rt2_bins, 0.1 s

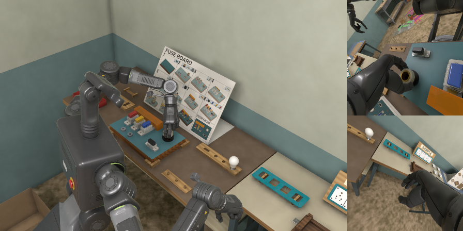R 360 -415 172, 0 0 -100, 100 0 0, 28, tips 15 25 125, 24 68 125, 7 68 125, -10 41 66, -21 39 59. L 444 184 80, 0 0 -100, 47 88 0, 41, tips 18 -18 124, 24 -73 125, 6 -74 125, -10 -42 56, -22 -42 51. Base. Camera -205 -1044 1272, 38 69 -62, 88 -48 1

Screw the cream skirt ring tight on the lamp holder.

0 128 128 128 128 128 128 180 128 128 128 128 128 128 128 128 128 128 128 128 128 128 128 128 128 128 128 128 90 187 128 128 128 128 128 128 128 128 128 128 128 128 128 128 128 128 128 128
